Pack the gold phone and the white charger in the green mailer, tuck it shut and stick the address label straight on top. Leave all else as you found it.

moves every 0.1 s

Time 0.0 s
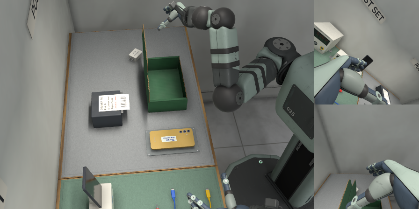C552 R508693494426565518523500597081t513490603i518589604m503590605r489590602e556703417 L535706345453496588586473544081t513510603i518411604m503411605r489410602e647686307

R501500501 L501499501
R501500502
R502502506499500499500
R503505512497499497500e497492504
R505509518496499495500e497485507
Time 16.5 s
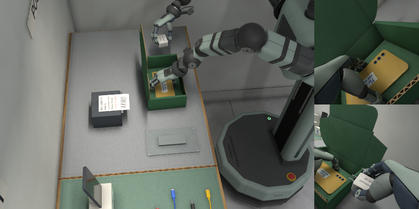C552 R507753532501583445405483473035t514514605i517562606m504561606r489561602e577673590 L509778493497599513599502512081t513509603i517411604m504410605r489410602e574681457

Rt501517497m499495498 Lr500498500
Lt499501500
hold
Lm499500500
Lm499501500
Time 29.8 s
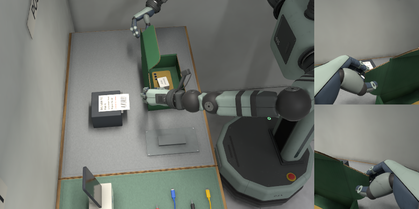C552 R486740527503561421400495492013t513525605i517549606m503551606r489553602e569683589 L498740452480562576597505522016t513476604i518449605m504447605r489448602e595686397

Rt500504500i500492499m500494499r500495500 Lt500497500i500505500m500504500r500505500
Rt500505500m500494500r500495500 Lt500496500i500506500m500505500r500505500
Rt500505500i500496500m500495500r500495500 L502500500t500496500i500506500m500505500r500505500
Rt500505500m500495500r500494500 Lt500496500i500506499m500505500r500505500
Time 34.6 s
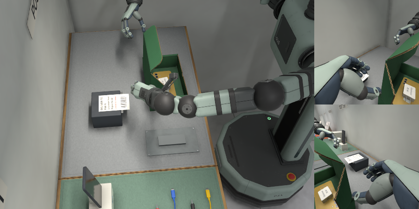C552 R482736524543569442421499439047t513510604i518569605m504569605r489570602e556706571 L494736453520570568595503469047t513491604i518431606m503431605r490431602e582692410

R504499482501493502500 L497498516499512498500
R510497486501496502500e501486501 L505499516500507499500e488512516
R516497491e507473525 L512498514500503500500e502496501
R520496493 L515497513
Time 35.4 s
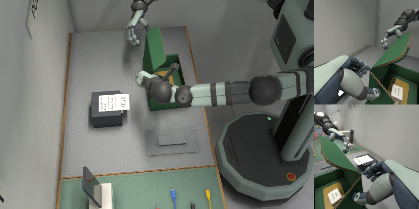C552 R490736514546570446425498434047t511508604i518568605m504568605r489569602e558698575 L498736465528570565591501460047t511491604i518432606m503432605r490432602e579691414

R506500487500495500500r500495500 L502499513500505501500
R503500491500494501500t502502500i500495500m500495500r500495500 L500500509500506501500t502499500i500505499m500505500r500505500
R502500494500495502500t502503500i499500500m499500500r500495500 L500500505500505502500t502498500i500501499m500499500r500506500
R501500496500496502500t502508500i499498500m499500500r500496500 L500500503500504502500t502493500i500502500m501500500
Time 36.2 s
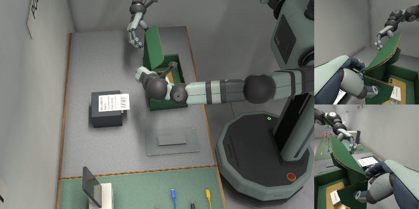C552 R490736511549572450432497427037t511513604i517562605m503564605r490561602e556700569 L498736468532571562587504451036t512486604i518439605m503436605r490440602e576695418

Rt502510499i500496499m501496499r500499500 Lt501493500i500503500m500503500
Rt502511499i500495499r500497500 Lt501492499i500504500r500503500
Rt502511498i500495499m500496499r500497500 Lt501491499i500505500m500504500
Rt502511499i500496500m500497500r500497500 Lt501490498i500506499m500504499r500504500
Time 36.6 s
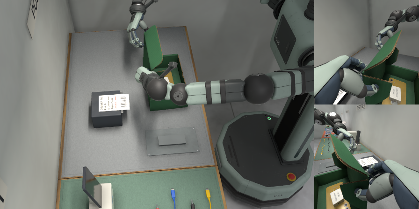C552 R490736511549572450432497427027t512518604i517556604m503560604r490558602e556700569 L498736468532571562587504451030t512483604i518441605m503440605r490443602e576695418

Rm500497500r500497500 Li500506499r500503500
Rt500498501i500505501m500502501r500504500 Lt500493499m500502500r500503500
Ri501507501 Lt500496500i500504500
Rt500497501 Lt500497500m500500501
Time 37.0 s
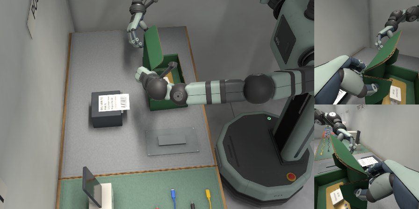C552 R490736511549572450431497427033t512516605i518561605m503561605r490560602e556700569 L498736468532571562587504451028t513482604i518442605m504443605r490446602e576695418

Ri500502500 Lt500498500i500502500m500499500
Ri500499500
Rt502503500 Lt499498500i500501500m500499500
Rt502504499 Lt499498500
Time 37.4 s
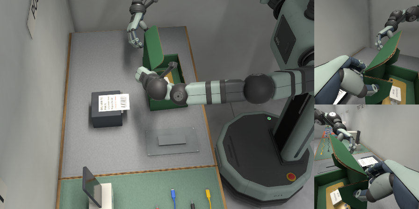C552 R490736511549572450431497427034t512514605i518561605m503561605r489561602e556700569 L498736468532571562587504451030t512484605i518442606m503442605r490447602e576695418

Rt502505499 Lt499498500i500501500
Rt502505499 Lm500499500
Rt502506499 Lt500498499i500501499
hold
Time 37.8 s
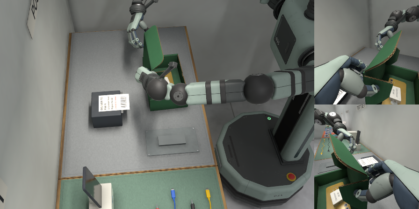C552 R490736511549572450432497427033t512516604i518561605m503561605r489561602e556700569 L498736468532571562587504451031t512485604i518441605m503441605r490447602e576695418

Rt502506500 Lt500498500
hold
Rt502506500 Lt500497500i500501500
hold
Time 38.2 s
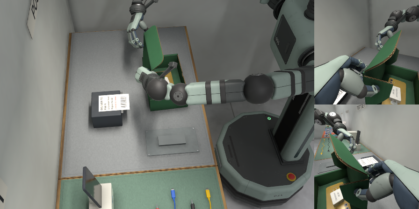C552 R490736511549572450432497427031t512517605i518561605m503561605r489561602e556700569 L498736468532571562587504451032t512485605i518441605m503441605r490447602e576695418

hold
Rt502505499 Li500501500
hold
hold
R509501500499499505500 L509502502499499505500
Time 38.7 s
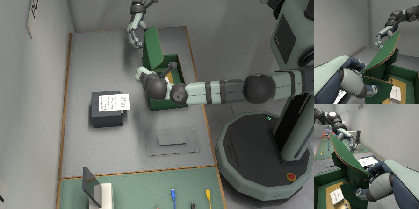C552 R490736511549572450432497427031t512518604i518561605m503561605r489561602e556700569 L498736468532571562587504451032t512485605i518441605m503441605r490447602e576695418

R517504501498499510500 L517504502498498510500t501498500
R523505503497499515500t502504500 L524505503498499515500
R525506503497500517500 L526506504497500517500
R524508502497500519500t501503500 L524509503497500518500
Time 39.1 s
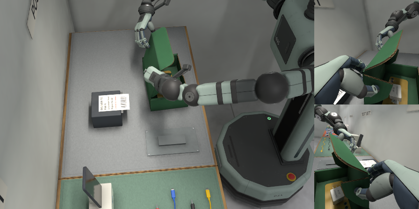C552 R497739512535578448434481427029t513519604i518561605m503561605r489561602e562693582 L505739469517578560586519452032t512485605i518440605m503441605r490447602e584685411

R523510502497500519500t501502500 L523511503497500519500
R522512502497500519500 L521514504497500519500
R521514502497500519500 L520515503497500519500
R519516501497500518500t501501500 L518517503497500519500
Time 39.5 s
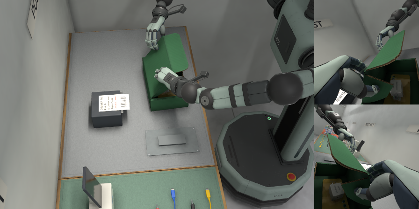C552 R505744514513582445443461428030t513519605i518561605m503561605r489561602e569690593 L513744470495582557578539450032t512485605i518440605m503441605r490447602e590681406

R517516501497500518500 L517517502497500519500
R514515501497500516500 L514516502498500517500
R511513502498500513500t501500499i499501500m500501500r500502500 L510514501498500513500
R506508506499500508500t501496500i499506500m500505500r500505500 L505509500499500508500
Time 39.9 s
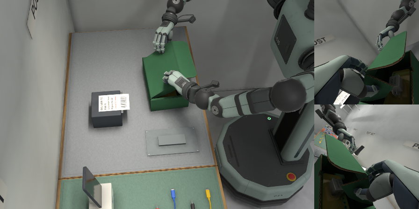C552 R510750514494581442453446430031t513518604i518561605m503561605r489562602e572693598 L518750471476581553567554449033t512485605i518440605m503441605r490447602e591684402

R500502511t501494500i499508500m500506500r500506500 L502504500
R496496516t501494500i500506500
R495492518t501495500i501502500
R499483516501501499500t500498500i501499500
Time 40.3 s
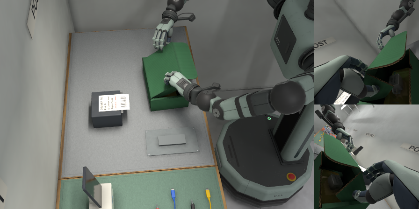C552 R509749520492581441455444430044t513511604i517569605m503567605r489567602e574693601 L519751471473580553565556449033t512485605i518440605m503441605r490447602e591685402

R505474510502502498500t499500500
R512463500503505497500i500499500e519479509
R518459490502508496500e521476508
R522462478500511496500
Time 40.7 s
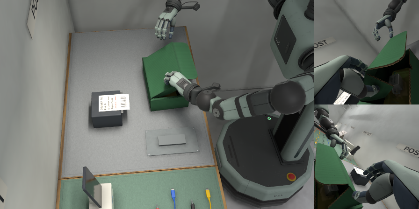C552 R513736521491583444448448432044t513511604i518568605m503567605r489568602e582685605 L519751471473580553565556449033t512485605i518440605m503441605r490447602e591685402

R523471469498513497500
R523483460495514497500
R522492456493515497500
R520501455493515498500
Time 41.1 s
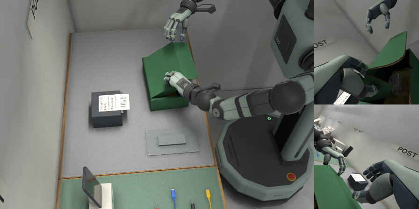C552 R522727506483580442433448447044t513511604i518568605m503567605r489568602e583677602 L519751471473580553565556449033t512485605i518440605m503441605r490447602e591685402

R518506456493514499500
R515509460493512500500
R512510466494510501500
R509510474496508501500
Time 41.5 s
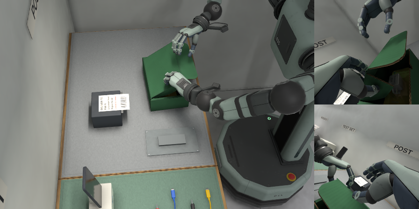C552 R528731489473574438425444465044t513511604i518568605m503567605r489568602e574674587 L518751471474580553565556449033t512486605i518440605m503441605r490447602e591685402

R507508482497505500500
R504504491
hold
hold
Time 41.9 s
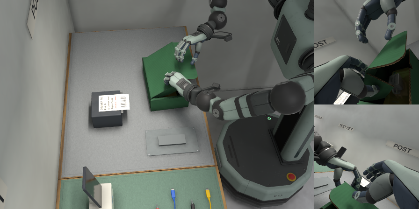C552 R529733483471573438424443470044t513511604i518568605m503567605r489568602e570674581 L518751470474580553565556449033t512486605i518440605m503441605r490447602e591685402

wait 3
R500500501
hold
hold
R500499501
hold
R501500501
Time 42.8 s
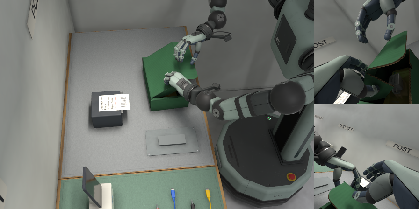C552 R529733484471573438424443470044t513511604i518568605m503567605r489568602e570674581 L518751470474580553565556449033t512486605i518440605m503441605r490447602e591685402

R501505502500500501500
R501511503499500502500 L501500500t500498500i500501500
R500515503499500502500 L501499496t500499500
R500515503499500502500 L501499490t500501500i500500499
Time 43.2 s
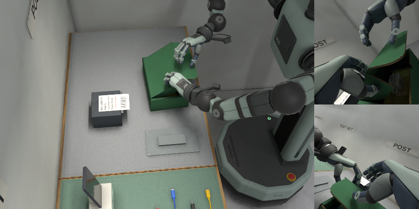C552 R529737484469572437425441470044t513511604i518568605m503567605r489568602e568679582 L519751470474580553565556449034t512486605i518439606m503441605r490447602e592685401

R500512501 L499497485i500500499m500499500r500499500
R500509500 L496495482500500499500t500501500i500499500m500498500r500498500
R500505500 L486498483500497494500t500502500i500496501m500495500r500494500
L477504486499493487500t500505500i500493501m500492501r500491500
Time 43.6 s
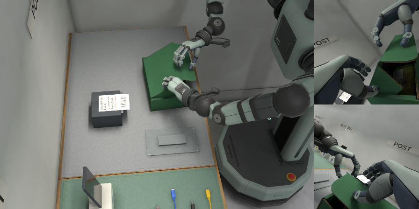C552 R529741485469571437425441470043t513512604i518568605m503567605r489568602e566683582 L516750463476581553568553450037t512487605i518438605m503438605r490444602e593685400

L470511491500490480500t501506500i500492500m500491500r500486500
Rt499499500 L467516494501488476500t501504500
L469523495501487474500r500492500
L475525496501488475500
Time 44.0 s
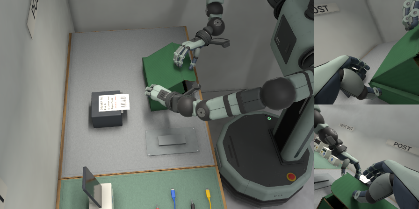C552 R529741485469571437425441470043t513512604i518568605m503567605r489568602e566683582 L503757459495586551588528462050t513492605i518430605m503430605r490430602e585687408

Rt498499500 L485524499501490477500r500499500
R500501500 L495522502500492481500
R499505500 L504515504500495487500
R497510500t498499500 L508509504500497493500
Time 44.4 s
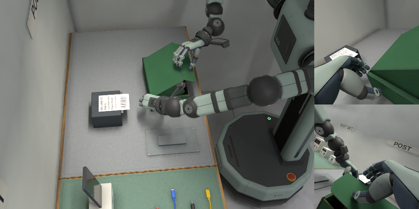C552 R528742485469571437425441470044t513511604i518568605m503567605r489568602e565684581 L500766459513584553596502473050t513492605i518430605m503429605r490429602e579692414

R494512499 L506503503
R491512498e493515497 L503501501
R489512498t497500500 L501500500
R489510498
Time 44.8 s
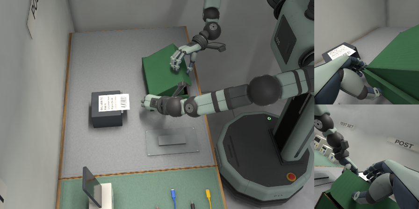C552 R525747484469571437425441470047t514508604i518568605m503567605r489568602e563689580 L502767460514584553597500475051t513492605i518428605m503429605r490429602e579692414

R488508498t497503500
R489506498 Li500503500
R493503499t496505500
R497501500500500501500t496506500 Li500504500
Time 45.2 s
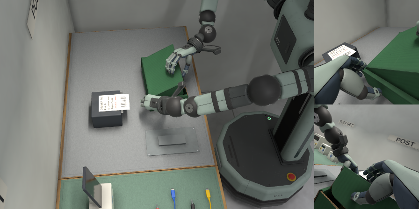C552 R521749483469571437425441470048t514507605i518568605m503567605r489568602e562691579 L502767460514584553597500475052t513492605i518427605m503429605r490429602e579692414

Rt496507500 Li500505500
hold
Rt496507500 Li500506500
hold
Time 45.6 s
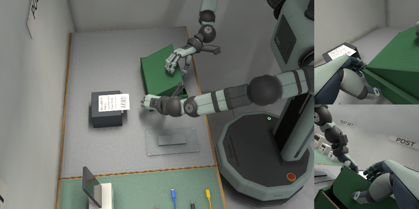C552 R521749483469571437425441470045t513510605i518568605m503567605r489568602e562691579 L502767460514584553597500475052t513492605i517427605m503429605r490429602e579692414

Li501507500
Rt497506499
Li501508501
R499500499
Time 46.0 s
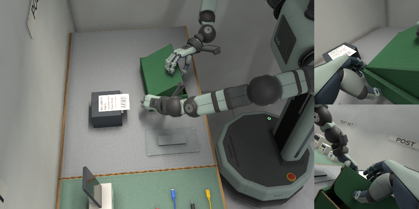C552 R521749483469571437425441470043t512512605i518568605m503567605r489568602e562691579 L501767460513584553597500475052t513492605i518427605m503429605r490429602e579692414

R497504500500499499500t498505499 Li500508500
R496507500501498498500t498504499 Li500509500
R498510500
R500511500t498502500
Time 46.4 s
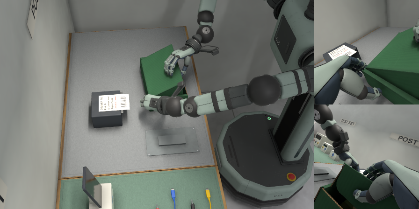C552 R520752483472572437425443468041t513514604i518568605m503567605r489568602e561691579 L501767460513584553597500475051t513492605i517428606m503429605r490429602e579692414

R502511501500500500500t497501500 Li501509499
R502509501500500499500t497500500i500501500m500501500r500502500
R503505500502500496500t497496501i500505500m500505500r500505500 Li501509499
R504500500504499492500t497491501i500508500m500508500r500509500
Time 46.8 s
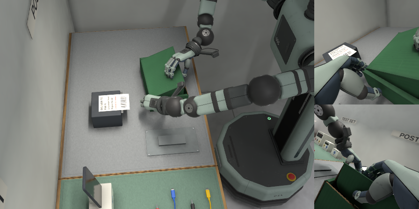C552 R521755484474574438423445467046t512511604i518569605m503569605r490570602e561693578 L501767460513584553597500475050t513492605i518431605m503429605r490429602e579692414

R505497500505499487500t497491500r500508500 Li501507500
R506497501506500485500t498494500r500504500 Li500505500
R507497502507500485500t499497499 Li500503500
R508498503506500487500t501500500r500499500 L499498499500500501500t500499500i500502500m500502500r500502500
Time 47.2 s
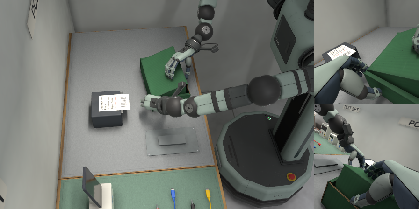C552 R524755484490582444414464463062t510501605i518575605m503576605r489578602e564683576 L502767460514584553597500475047t513492605i518436605m503429605r490429602e579692414

R509504503504500492500t502501500 L492492495499499504500t500495500i500499500m500505500r500505500
R511511503502500496500t502502500r500497500 L483486491498496509500
R511516502r500496500 L476482489498492518500t500496500m500505500r500505500
R509517502m500498500 L475481490498488525500t500496500m500505500r500505500
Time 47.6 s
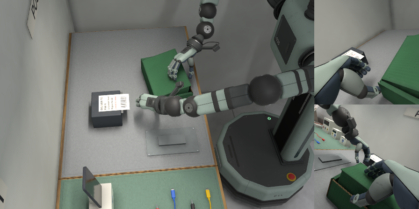C552 R527758485496585447412472462060t512503604i518575605m504576605r490579602e564681575 L495763457499586551597513480041t513488605i518435605m503434605r490434603e580691413

R507515501r500494501 L480483494499485528500t500495500
R505512501 L484487499500483528500t500499500i500501500m500499500
Rr499493501 L483494505499483526500t500495499i499505500m500501500
R502500500t500498500i500502500m500502500r499496500 L481500508498484522500t500499500i500501500
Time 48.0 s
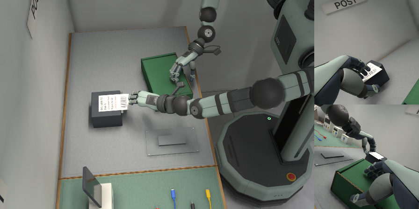C552 R529762486496585447412472462059t512503604i518575605m504575605r490578602e563684575 L485757455456578544587549500035t513484605i518437605m503437605r490438603e580693412

R501492500t500494500i500506500m500506500r499500500 L482507508498488515500t500499500m500501500
R500486503501499500500t500491500i500508500m500509500r499506501e505492505 L486509505498493509500t500495500i500502500m500501500
R496482511505495501500t501490499i500510499m500510500r500512500e510488511 L494506502499497504500t499500500i500502500
R491484521509490503500t501492499i500508499m500509500r501509500 L499501500
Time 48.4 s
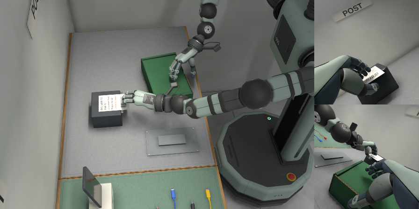C552 R528758487497586450413473459077t512494604i518585605m504584605r489583603e565681577 L478760457440571536578562508030t513481604i518439605m503438605r490438603e576699416

R485487530514484505500r501507499 Lt500502500
R480491537517479506500
R476493541518477506500
R474494541518476506500r500501500
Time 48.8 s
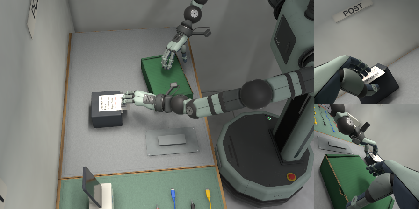C552 R520754502501595470430479432081t513490603i518588605m504590605r490589602e571675583 L478760457440571536578562508032t513483604i518439605m503439605r490438603e576699416

R473495542517475505500
R473495542516474504500
R472496541514474503500
R472497540513473503500
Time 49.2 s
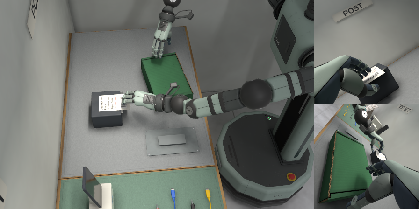C552 R507752521501600493460494408081t513490603i518588605m504590605r490590602e570674581 L478760457440571536578562508032t513483604i518439605m503439605r490438603e576699416

R470499540512473502500
R470499538512473501500
R472499534510475500500
R476498529509477500500
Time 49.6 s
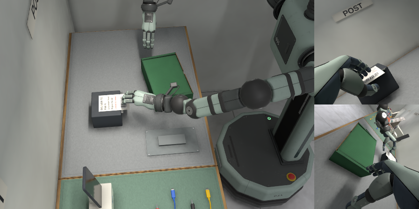C552 R494751537499600509498509400081t513490603i518588605m504590605r490590602e562683571 L478760457440571536578562508032t513483604i518439605m503439605r490438603e576699416

R480498525507481500500
R486498519506486499500 L502499500
R494499510503493499500
R500499503501498500500
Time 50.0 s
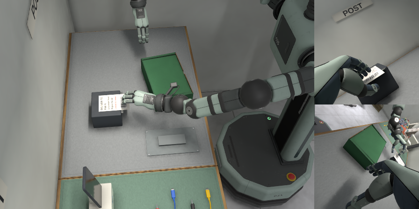C552 R487751545497599517519517403081t513490603i518588605m504590605r490590602e556699563 L478761457440571536578562508032t513483604i518439605m503439605r490438603e576699416

R503498500
hold
hold
hold
hold
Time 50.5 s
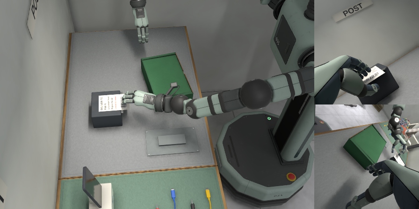C552 R487751545497599517519517403081t513490603i518588605m504590605r490590602e556700563 L478760457440571536578562508032t513483604i518439605m503439605r490438603e576699416

hold
L501499499
hold
R503499500
L501500500
hold
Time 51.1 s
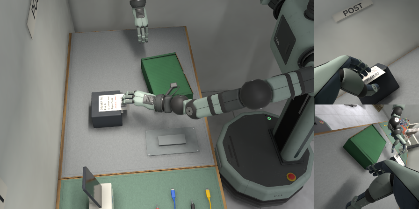C552 R487751545497599517519517403081t513490603i518588605m504590605r490590602e556700563 L478761457440571536578562508032t513483604i518439605m503439605r490438603e576699416

Rt501500500i500502499
Rt519513502i500505498m500504499r500501500
Rt543537495i502519490m500515497r499508497
Rt548562479i503526484m500524492r498517492
